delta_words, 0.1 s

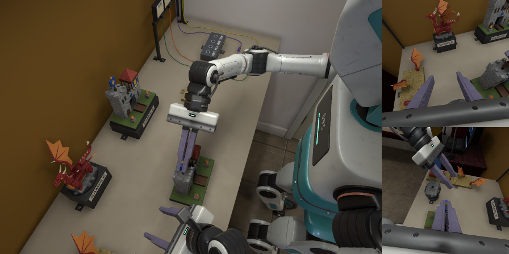R -25 668 296, -22 69 -69, -96 0 30, 5. L -91 721 156, -62 71 34, 47 0 88, 64. Base. Camera 1715, 0 84 54, 100 0 0

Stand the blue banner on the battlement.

R down 3 tipaway 0 close 5 L right 0
